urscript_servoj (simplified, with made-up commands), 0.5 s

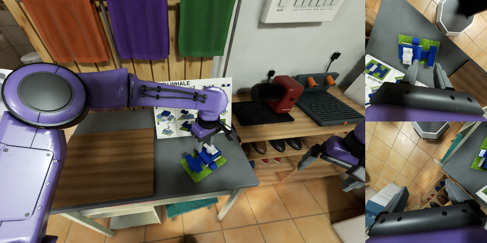R joints 151 95 53 128 44 145 -171, 351 -376 237, 0 0 -100, 50 86 0, 94. L joints 128 1 56 85 -22 -80 124, 471 -50 180, 0 0 -100, -61 79 0, 40. Torso joints 754. Base. Camera 132 6 633, 71 5 -70, 7 -100 0
right: servoj([2.6332, 1.6586, 0.9223, 2.2300, 0.7596, 2.5331, -2.9880])
right: rq_move(0)
left: servoj([2.2337, 0.0125, 0.9823, 1.4821, -0.3894, -1.4029, 2.1599])
left: rq_move(145)
set_torso([0.754])
set_base([0.000, 0.000, 0.0000])

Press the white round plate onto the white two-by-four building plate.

halt
